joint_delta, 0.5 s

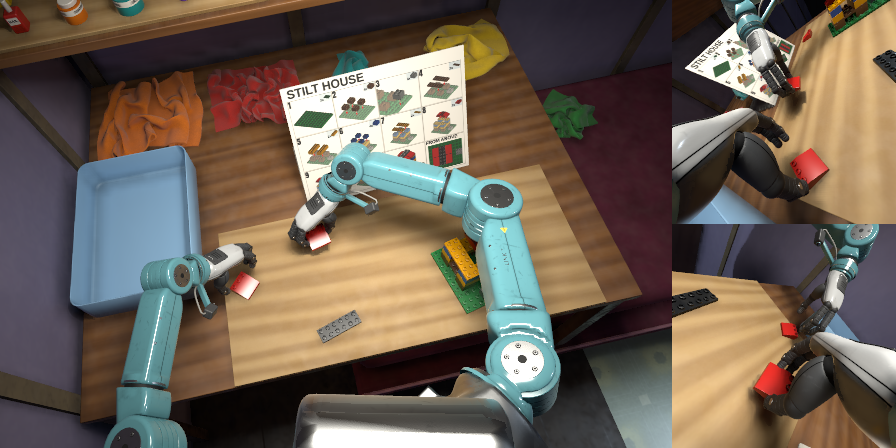R joints 84 48 -76 77 107 -64 -54, 583 -235 846, 1 0 -100, 26 96 0, 41, tips 15 19 124, 23 75 125, 6 75 125. L joints 89 5 -76 51 93 -60 -37, 620 -41 854, 0 0 -100, -25 97 0, 63, tips 15 -8 124, 24 -85 125, 7 -85 125. Torso joints 219. Base. Camera 136 10 1851, 39 -26 -89, -66 -75 -7

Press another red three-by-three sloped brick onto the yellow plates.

R467765525744567494484486t503538486i498479495m500479493 L496499500497498503497499t500500500i500500500m500500500
